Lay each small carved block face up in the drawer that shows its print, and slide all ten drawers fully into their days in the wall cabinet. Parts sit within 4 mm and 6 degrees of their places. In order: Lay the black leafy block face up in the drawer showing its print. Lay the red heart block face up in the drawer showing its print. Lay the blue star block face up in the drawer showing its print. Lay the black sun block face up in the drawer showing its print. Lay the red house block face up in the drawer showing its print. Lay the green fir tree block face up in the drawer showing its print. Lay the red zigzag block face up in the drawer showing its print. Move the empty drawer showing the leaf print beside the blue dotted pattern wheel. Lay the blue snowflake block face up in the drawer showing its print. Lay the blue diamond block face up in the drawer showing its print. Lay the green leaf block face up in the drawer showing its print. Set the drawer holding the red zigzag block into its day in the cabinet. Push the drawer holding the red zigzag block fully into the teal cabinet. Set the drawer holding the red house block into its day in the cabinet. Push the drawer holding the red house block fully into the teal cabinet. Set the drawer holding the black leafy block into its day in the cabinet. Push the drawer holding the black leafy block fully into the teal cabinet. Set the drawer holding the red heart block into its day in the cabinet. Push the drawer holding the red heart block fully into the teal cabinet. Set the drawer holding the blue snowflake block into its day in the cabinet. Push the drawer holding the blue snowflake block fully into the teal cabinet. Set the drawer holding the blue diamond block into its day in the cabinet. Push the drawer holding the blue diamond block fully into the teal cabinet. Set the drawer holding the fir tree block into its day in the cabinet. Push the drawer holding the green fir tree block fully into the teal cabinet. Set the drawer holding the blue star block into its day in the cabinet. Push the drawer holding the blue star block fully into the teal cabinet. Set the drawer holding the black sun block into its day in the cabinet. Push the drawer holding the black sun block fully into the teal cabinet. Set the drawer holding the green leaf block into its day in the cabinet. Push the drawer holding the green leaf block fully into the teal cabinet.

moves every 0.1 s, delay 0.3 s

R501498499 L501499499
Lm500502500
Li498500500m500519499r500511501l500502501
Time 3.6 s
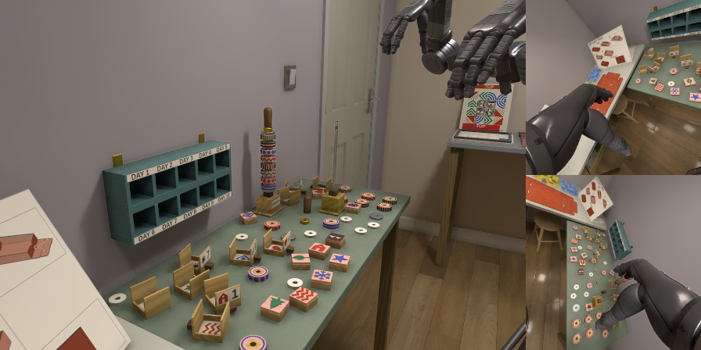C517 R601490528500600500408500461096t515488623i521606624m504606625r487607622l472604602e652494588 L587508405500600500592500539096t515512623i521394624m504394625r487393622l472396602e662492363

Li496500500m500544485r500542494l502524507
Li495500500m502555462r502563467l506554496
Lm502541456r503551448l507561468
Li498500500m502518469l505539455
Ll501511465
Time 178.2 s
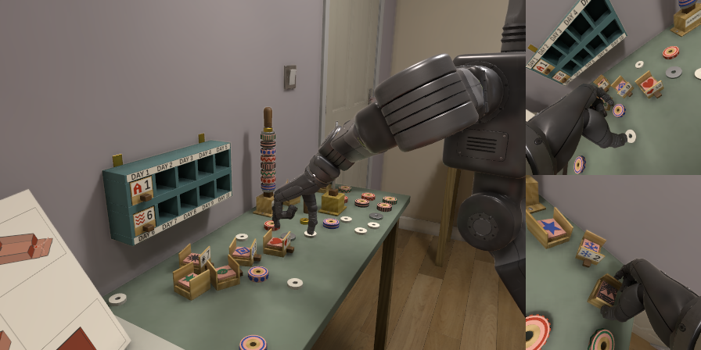C517 R557609605500600500412500548036t515512624i515582625m506543574r490540566l478539559e653538580 L516588449500600500591500458044t515494624i515413625m506456574r491460566l479461559e549510366

R504480496500498500500t502524496i502476496m500500497r500500497l501501498
R511470487500495500500m500500497l501501498
R521467474500490500500m500500497r500500497l500500498e529480514
R529469463500485500500m500500497l500500498e536480514
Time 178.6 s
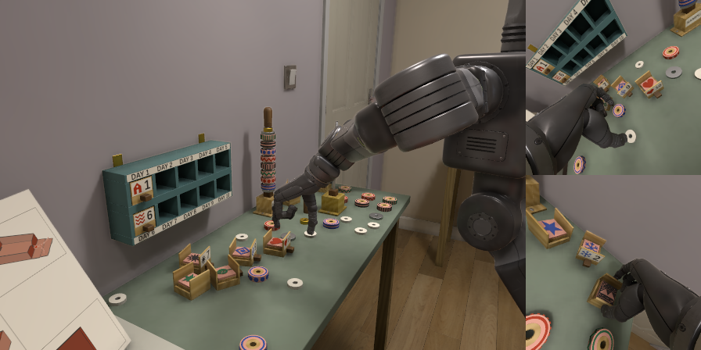C517 R558606604500600500412500547034t515513624i516580625m506544570r491540562l479539556e654537581 L516588449500600500591500457044t515494624i515413625m506456574r491460566l479461559e549510366

R533472458500482500500m500500497r499500497l500500498e538483511
R534474456499482499500e536486508
R534475456499482499500m500501497r500501498l500501498e534485506
R533476454499481499500e530486504
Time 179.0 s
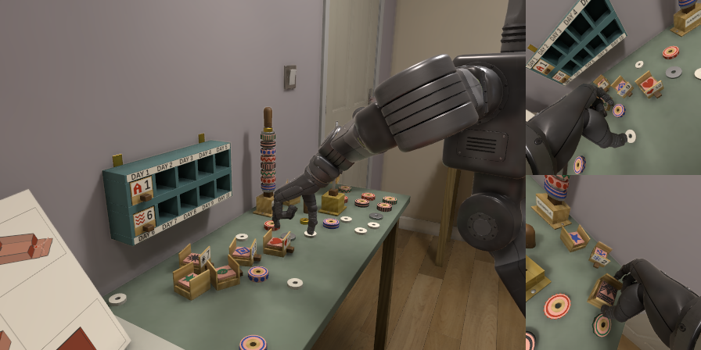C517 R567594591500600501405499530034t515513624i515580625m506544566r490540559l479540553e668530586 L516588449500600500591500457044t515494624i515413625m506456574r491460566l479461559e549510366

R531477453499480500500e526487502
R526481451499480500500r499501499l500501499
R520484449499480499500
R512489448499479499500
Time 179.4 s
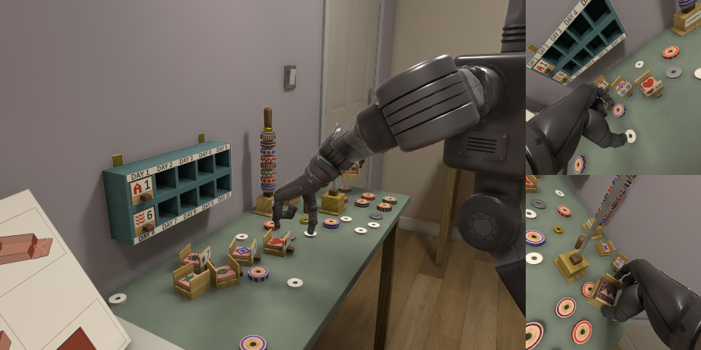C517 R580584573500600501400500505034t515513624i515580625m506545563r491541557l479541551e680524587 L516588449500600500591500458044t515494624i515413625m506456574r491460566l479461559e549510366

R504494448499479499500r500502500
R495500448499479500500
R488504448499479500500e464503498
R481509449499480500500e455505495
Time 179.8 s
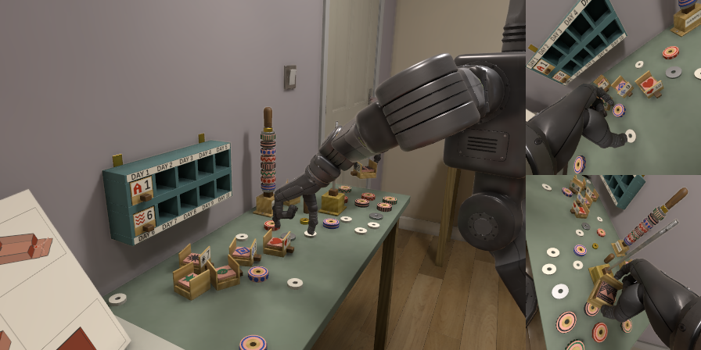C517 R585580552500600501403500477034t515513624i515580625m506545563r490542556l478542551e680523588 L516588449500600500591500458044t515494624i515413625m506456574r491460566l479461559e549510366

R475513452500481500500e450509491
R470517453500482500500e446513486
R467520456500483500500e446514481 L500499501
R466520457499484500500e447515477
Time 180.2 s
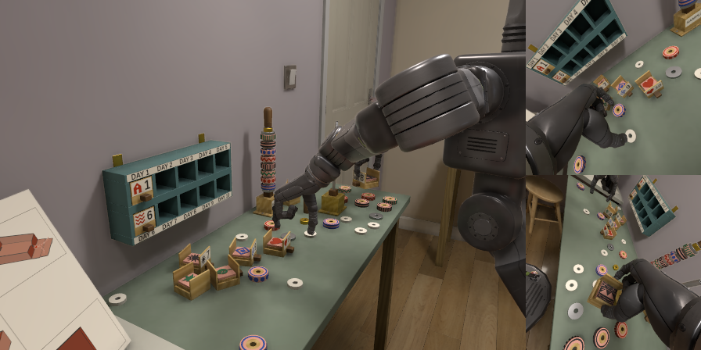C517 R578583531500600500413500450034t515513624i515580625m506545563r490543556l478542551e663525586 L516588449500600500591500457044t515494624i515413625m506456574r491460566l479461559e549510366

R465520459499484501500e449516472
R465521459500484501500
R465521459500485501500
R466524460500485500500
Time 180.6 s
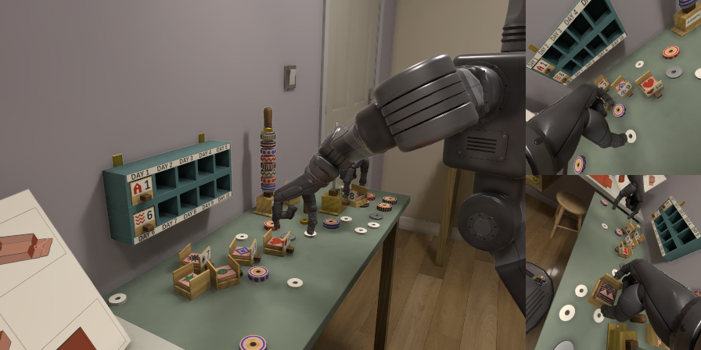C517 R563592513501600500427501431034t515513624i515580625m506545563r490543556l478542551e641531577 L516588449500600500591500458044t515494624i515413625m506456574r491460566l479461559e549510366

R468528463500486501500e464529455
R476529472500489501500e477534460
R488525486e493533473
R497517498e502523486
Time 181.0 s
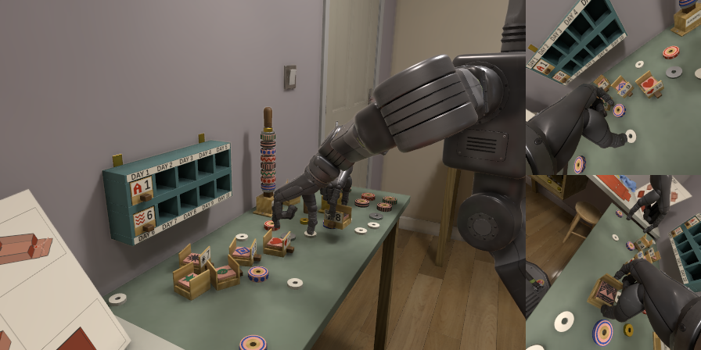C517 R549602497501600500443501418034t515513624i515580625m506545563r490543556l478542551e624540561 L516588449500600500591500458044t515494624i515413625m506456574r491460566l479461559e548510366

R501507502
hold
hold
hold
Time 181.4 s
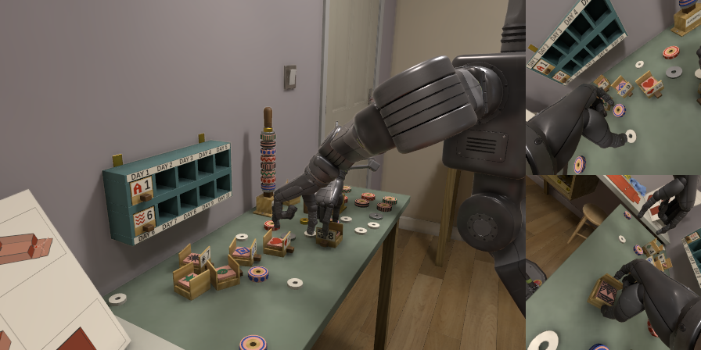C517 R546609493500600500447500415034t515513624i515580625m506545563r490543556l478542551e623550554 L516588449500600500591500457044t515494624i515413625m506456574r491460566l479461559e548510366

hold
Rt502519497i501482497
R501500501t500506500i500494500
Rt500499500i500501500
Rt500499500i501501500
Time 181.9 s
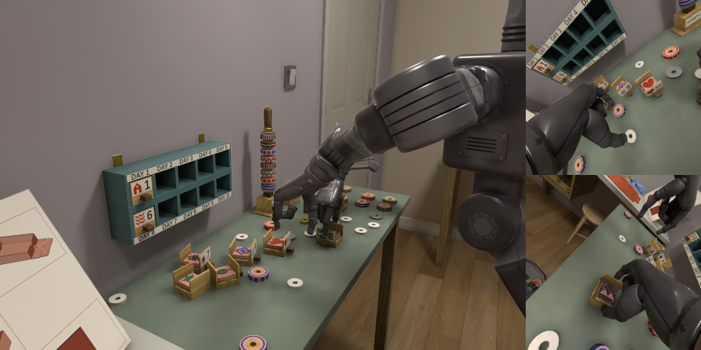C517 R546609493500600500447500415034t515513624i515580625m506545563r490543556l478542551e623550554 L516588449500600500591500457044t515494624i515413625m506456574r491460566l479461559e548510366

Rt500498500i501502500
Rt500498500i500502500
Rt500494500i500505500m500500502r500499501l500499501
Rt500495500m500499506r500500503l501497503
Rt500497500r500498506l500499504
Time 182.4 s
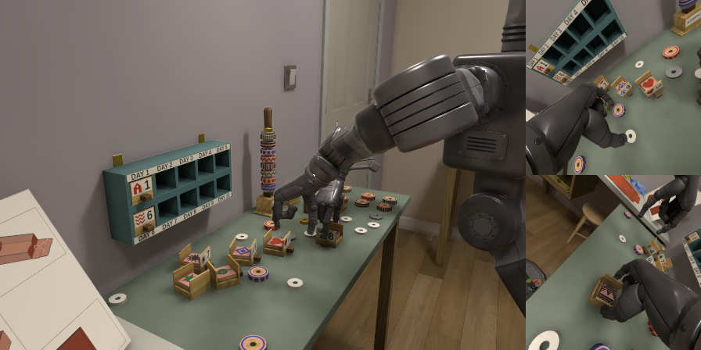C517 R546610493500600501447500415039t515510624i515583625m506545563r490543556l478542551e623550554 L516588449500600500591500457044t515494624i515413625m506456574r491460566l479461559e548510366

Rm500500506r500499503l500499503
R500497501m500500506r500497504l500500505 L502500502
R501486501r500498504 L507505511503501498500
R504473504l501500504 L514511522508502496500e489508507
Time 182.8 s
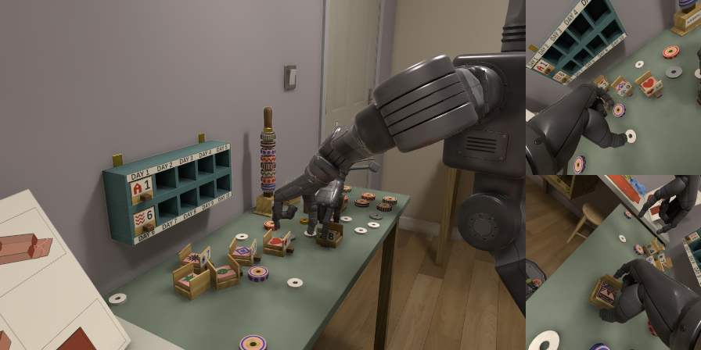C517 R546610493500600500447500415045t515506624i515588625m506544569r490541561l478540554e623550554 L516588449500600500591500458044t515494624i515413625m506456574r491460566l479461559e548510366

R517470515500503500500r500500502 L522516533512503494500e482511512
R532474526500506500500r500501501 L528520540514503493500
R543483534499509500500r500501501 L531523544515503492500
R546489536499509500500 L530523544516503492500
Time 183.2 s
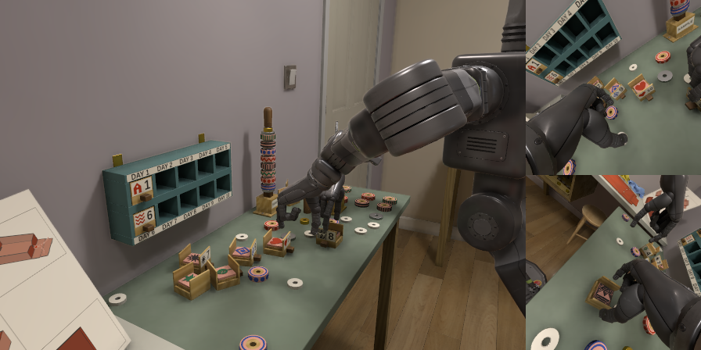C517 R548601495500600501446500416045t515506624i515588625m506544574r490539565l479539559e624546558 L521592457505599509590500455044t515494624i515413625m506456574r491460566l479461559e544512369

R546493536500509499500e548492534 L529524543516504492500
R546493535500509499500e549491529 L528523541515503492500
R546493536500509499500e553491526 L523518532512502493500e475516535
R546494536500509499500e556492522 L515510521508501495500
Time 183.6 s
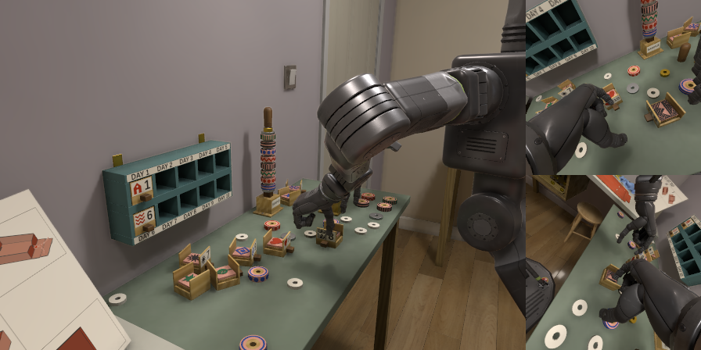C517 R566596509499600500436500423045t515506624i515588625m506544574r490540566l479539559e643543574 L534601475516594529587500451044t515494624i515413625m506456574r491460566l479461559e530517383

R546494535500508499500e557491517 L508504510
R546493535500509500500e560489513
R546493536500509500500 L500499501
R546494536500509500500
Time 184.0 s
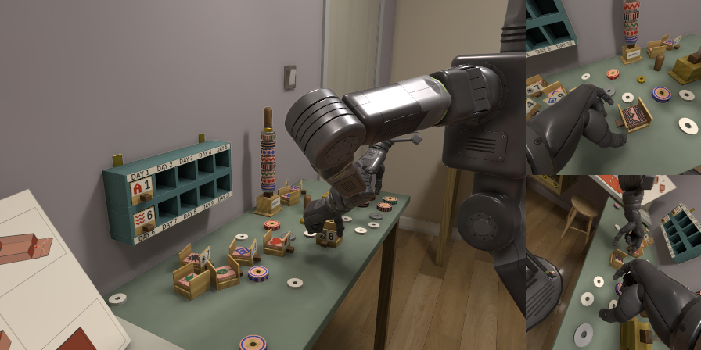C517 R585594523500600500427500432045t515506624i515588625m506544574r490540566l479539559e666540583 L541607485524589540586500449044t515494624i515413625m506456574r491460566l479461559e523522393

R546494535500508499500
R546494536500509499500
R546493536500509499500
R546493536500509500500
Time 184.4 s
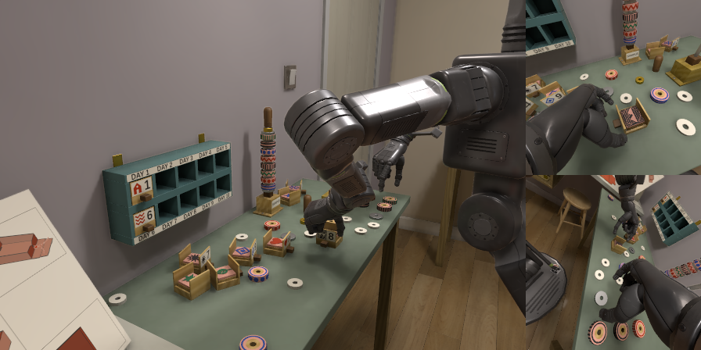C517 R603591537500600500419500441045t515506624i515588625m506544574r490540566l479539559e692535584 L541607485524588540586500449044t515494624i515413625m506456574r491460566l479461559e522522394

R546494536500509500500
R543494534500508500500
R534496527499506499500
R521497518500504499500
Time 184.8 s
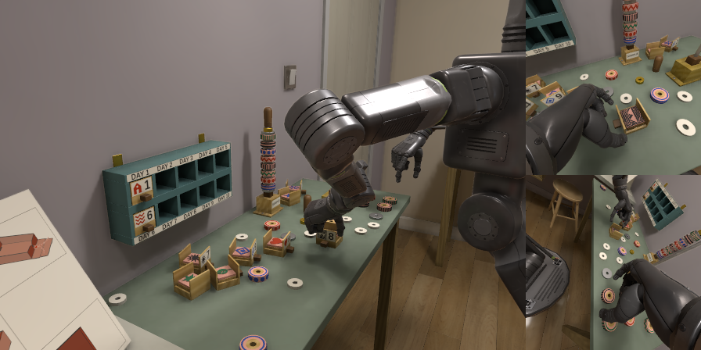C517 R622589551499600501412500452045t515506624i515588625m506544574r490540566l479539559e717527577 L541607485524588540586500449044t515494624i515413625m506456574r491460566l479461559e522522394

R509498509500502499500
hold
R500500501
hold
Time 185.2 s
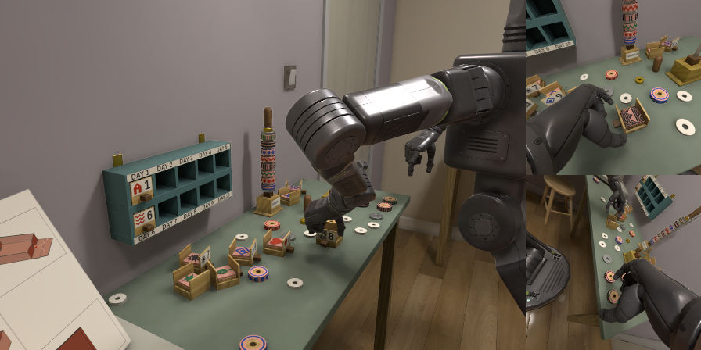C517 R633587559500600500409500458045t515506624i515588625m506544574r490540566l479539559e728522571 L541607485524589540586500449044t515494624i515413625m506456574r491460566l479461559e522522394

hold
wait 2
R498500500
hold
hold
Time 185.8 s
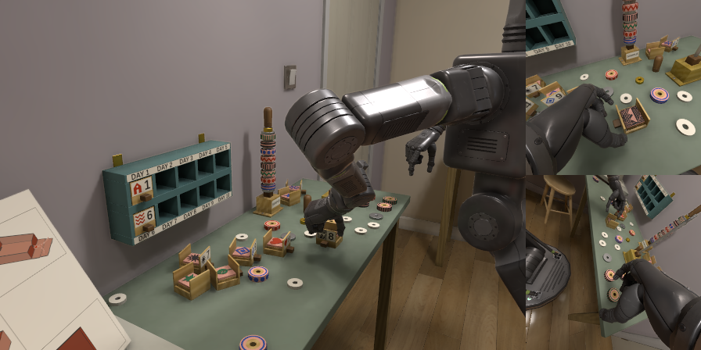C517 R633587559500600500409500458045t515506624i515588625m506544574r490540566l479539559e728522571 L541607485524589540586500449044t515494624i515413625m506456574r491460566l479461559e522522394

hold
L501508504501501500500
L503516508
L504521510
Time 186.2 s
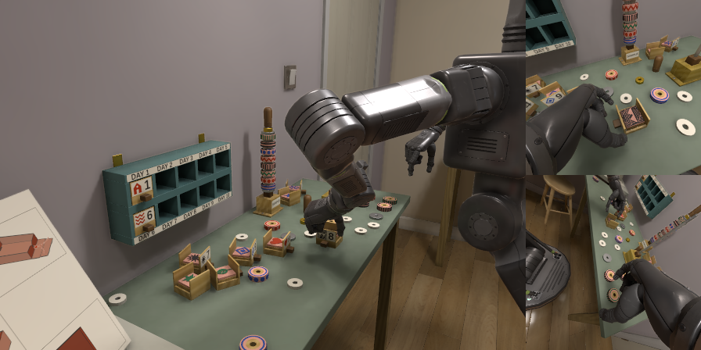C517 R632588559500600500409500458045t515506624i515588625m506544574r490540566l479539559e728522571 L541607485524589540586500449044t515494624i515413625m506456574r491460566l479461559e522522394

L504521509
L504517507e497516513
L503511504e499511507
L501505502
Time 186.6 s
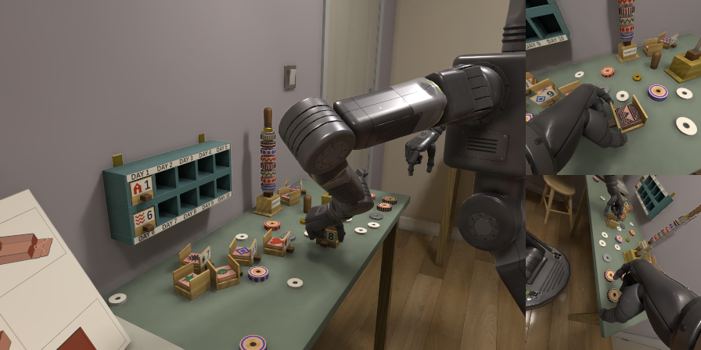C517 R632588559500600500409500458045t515506624i515588625m506544574r490540566l479539559e728522571 L542614488524588541586500449044t515494624i515413625m506456574r491460566l479461559e519527401

L500501501
hold
hold
hold
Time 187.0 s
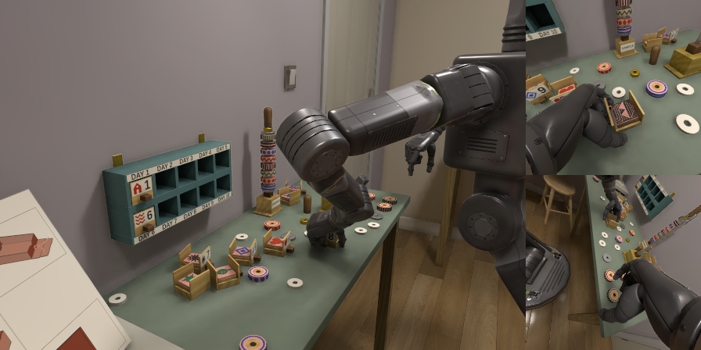C517 R632588559500600500409500458045t515506624i515588625m506544574r490540566l479539559e728522571 L543617489524588541586500449044t515494624i515413625m506456574r491460566l479461559e519530403

hold
L499500500
hold
L499500500
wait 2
Lt500495500i500507500
Lt500489500i500512500
Lt500489500i500506500
Lt500497500i500501500
Lt500493500i501508500m500500499r500500499l500500499
Lt500485498i501519498m500500497r500500497l500500497
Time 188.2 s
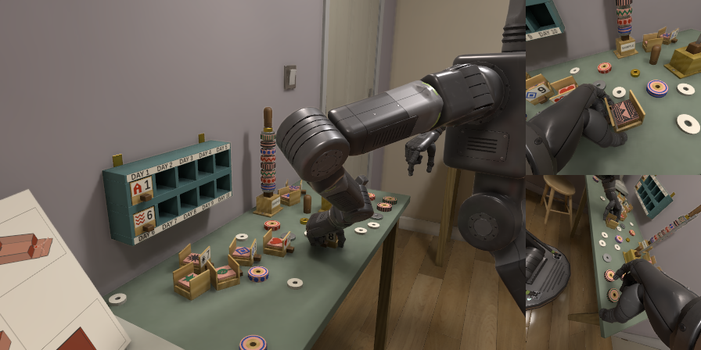C517 R632588559500600500409500458045t515506624i515588625m506544574r490540566l479539559e728522571 L543617489524588541586500449037t516489625i515420625m506456574r491460566l479461559e519530403

Lt500478497i502525496
Li502523496m500500497r500500497
L500493500t501475496i503524495m500500497r499500497l501499498
L500480500m500500497l501499498
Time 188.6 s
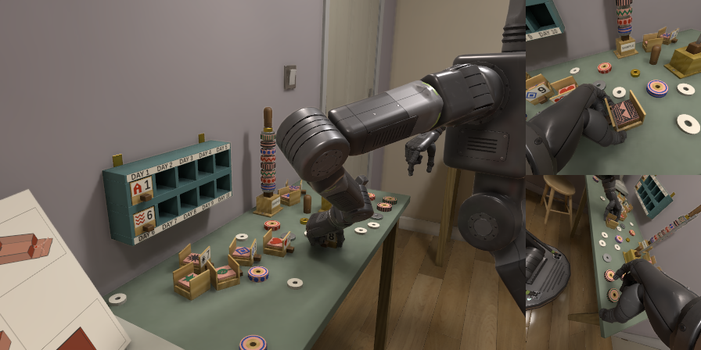C517 R632588559500600500409500458045t515506624i515588625m506544574r490540566l479539559e728522571 L543617489524588541586500449035t516489625i515421625m506456572r491460564l479461558e519530403

L496467499500498500500m500500497r500500497l500499498
L489459495500493499500
L481462491501488499500m500500497r500499497l500500498
L475474488502484499500
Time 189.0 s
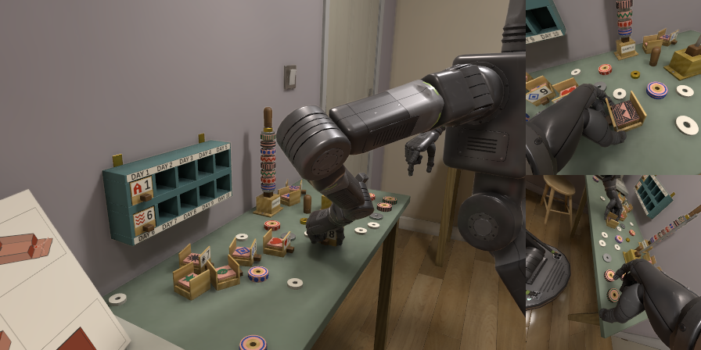C517 R632588559500600500409500458045t515506624i515588625m506544574r490540566l479539559e728522571 L543612489524588541586500449035t515488625i515421625m507456568r490460561l479460555e520527399

L472486486502482500500m500500497r500499498l500499498
L471491486502481499500
L471491487502481499500
L471492487501480500500m500499499r499499499l500500499
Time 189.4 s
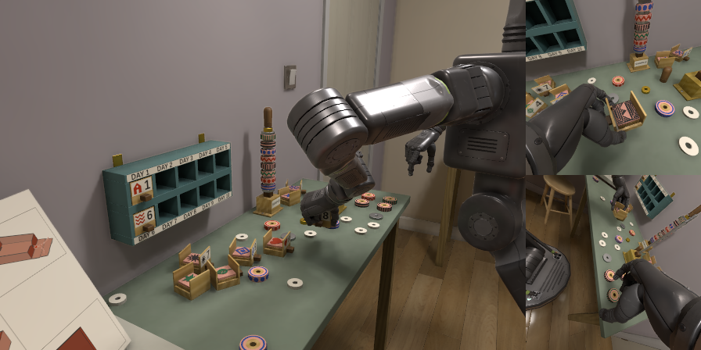C517 R632587559500600500409500458045t515506624i515588625m506544574r490540566l479539559e728522571 L534600485517587546594500465035t515488625i515421625m507456565r490459558l479459553e524520390

L471492487501480500500
L471492487502481500500
L470491487502481500500
L470491487502481501500
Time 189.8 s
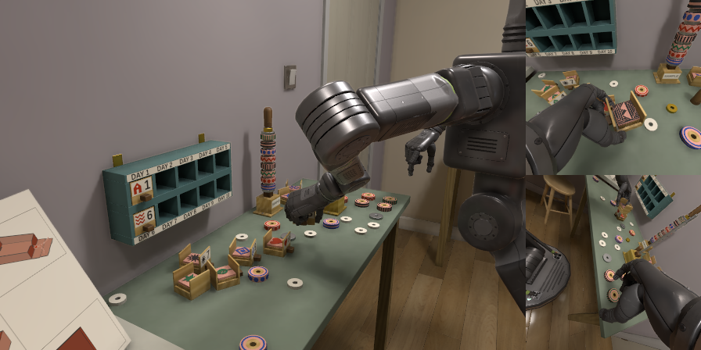C517 R632587559500600500409500458045t515506624i515588625m506544574r490540566l479539559e728522571 L522596480504586550600500491035t515488625i515421625m507456563r490458557l478458552e526518387

L471492487501481501500
L472492487501481500500
L471492487501480500500
L471491487502480501500
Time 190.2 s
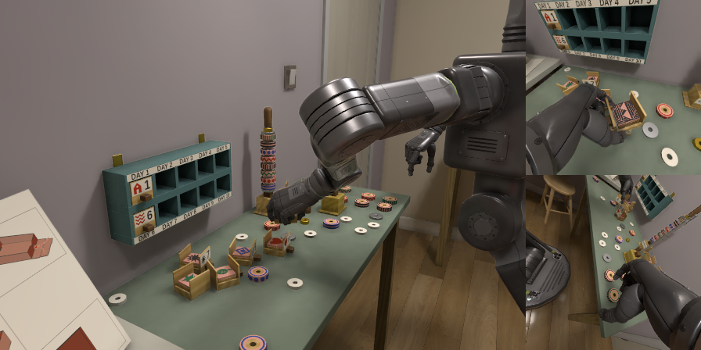C517 R632587559500600500409500458045t515506624i515588625m506544574r490540566l479539559e728522571 L510593475490585552598500518035t515488625i515421625m507455563r490458556l478459551e527517386

L471492488502481501500
L471492488501481501500
L471492488501481501500
L471491488501481502500t503475496r500499499
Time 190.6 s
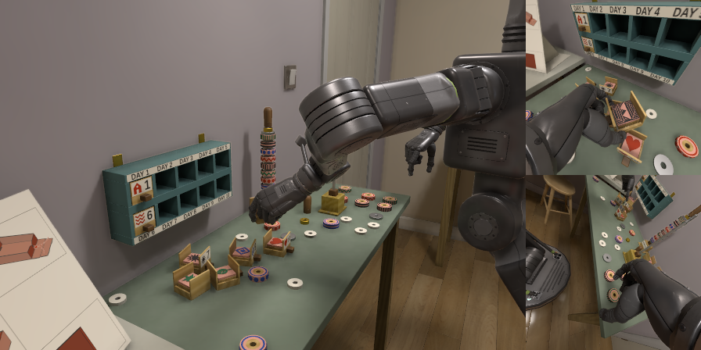C517 R632587559500600500409500458045t515506624i515588625m506544574r490540566l479539559e728522571 L498590469476583550590500544035t515488625i515421625m507455563r490458556l478459551e527517387

L471491488501481502500
L471491489501481501500
L468491491501481501500e490499514
L464492494501481502500
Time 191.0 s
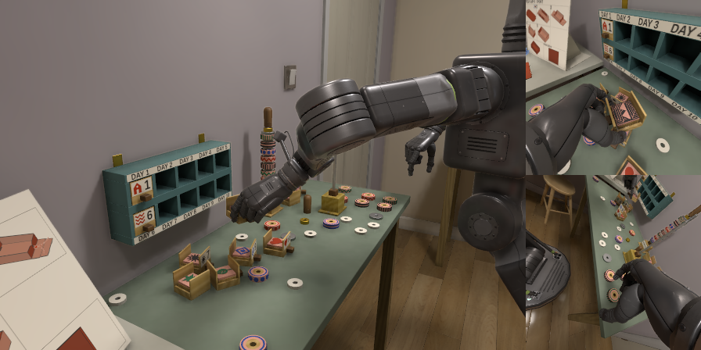C517 R632587559500600500409500458045t515506624i515588625m506544574r490540566l479539559e728522571 L485587464462582543575500566035t515488625i515421625m507455563r490458556l478459551e525518389

L465493500501486502500
L474497505500493500500
L485498507500498500500
L494499504
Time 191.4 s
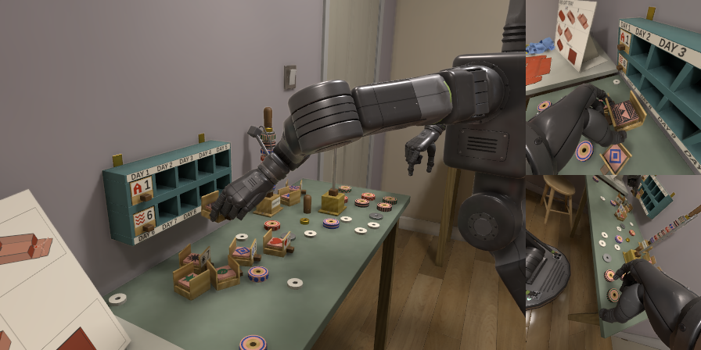C517 R632587559500600500409500458045t515506624i515588625m506544574r490540566l479539559e728522571 L471583460450580533555500583035t516488625i515421625m507455563r490457556l478459551e521518396

L499499501
hold
L500499501
hold
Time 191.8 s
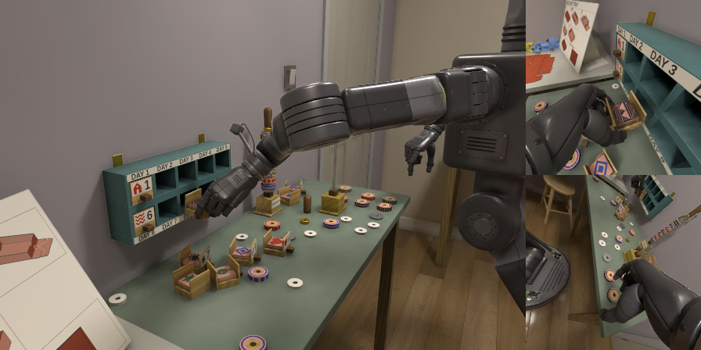C517 R632588559500600500409500458045t515506624i515588625m506544574r490540566l479539559e728522571 L466583462450580531552500585035t516488625i515421625m507455563r490457556l478459551e520518398

hold
hold
hold
hold
L501499500
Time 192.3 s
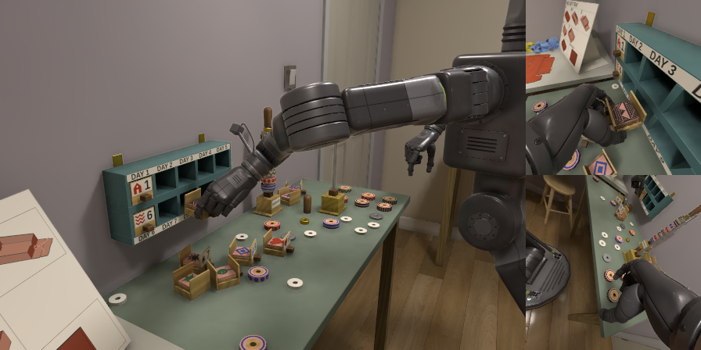C517 R632588559500600500409500458045t515506624i515588625m506544574r490540566l479539559e728522571 L466583462449580531553500585035t516488625i515421625m507455563r490457556l478459551e519518398

hold
L501499500
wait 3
L498500501501500502500
L496500502501500503500
L496501503
L495501504
L495501504
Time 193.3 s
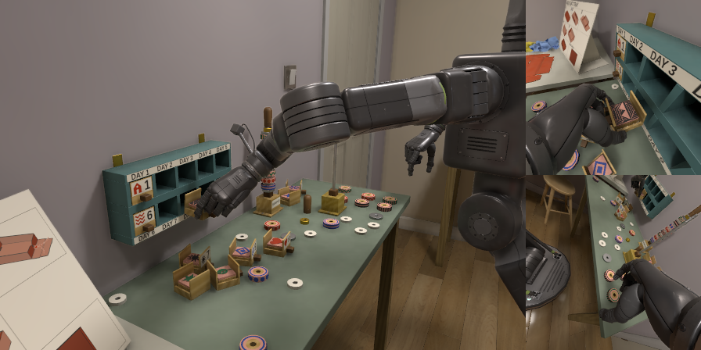C517 R632588559500600500409500458045t515506624i515588625m506544574r490540566l479539559e728522571 L465583462448579532552500585035t516488625i515421625m507455563r490457556l478459551e519519399

L496501503
L496501503
L495500503499500498500
L495497503498500497500
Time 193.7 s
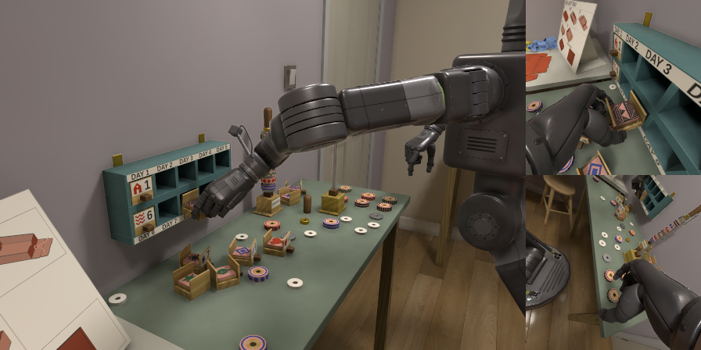C517 R632588559500600500409500458045t515506624i515588625m506544574r490540566l479539559e728522571 L463584464447579532552500585035t516488625i515421625m507455563r490457556l478459551e519519400

L495496504497500496500
L495496504498500496500
L495497504499500497500
L495498503
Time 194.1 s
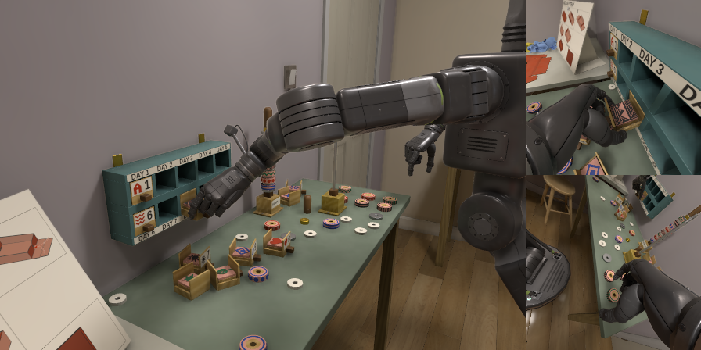C517 R632588559500600500409500458045t515506624i515588625m506544574r490540566l479539559e728522571 L461584465450581530553501585035t516488625i515421625m507455563r490457556l478459551e518519402

L495498503499500499500
L495498503499500499500
L495498504
L495499504499500499500
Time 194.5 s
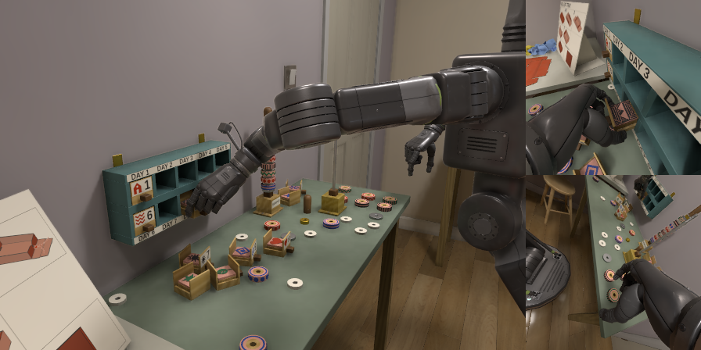C517 R632588559500600500409500458045t515506624i515588625m506544574r490540566l479539559e728522571 L459583466453583529552500585035t516488625i515421625m507455563r490457556l478459551e517519404

L495498504
L495498503500500499500
L497499502
hold
